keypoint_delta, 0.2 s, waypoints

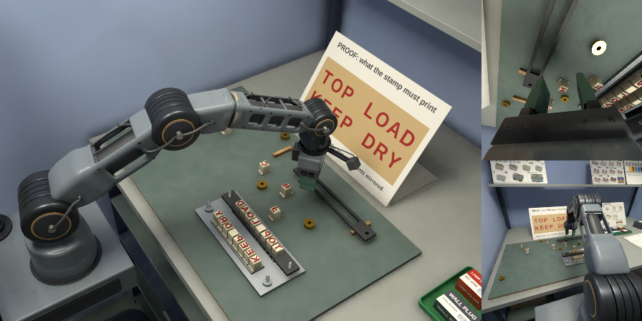R 168 967 965, 0 100 1, -31 1 -95, 48. Base. Camera 1070, 0 69 73, 100 0 0

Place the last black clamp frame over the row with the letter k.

R518500521526500486478500514 B500500500
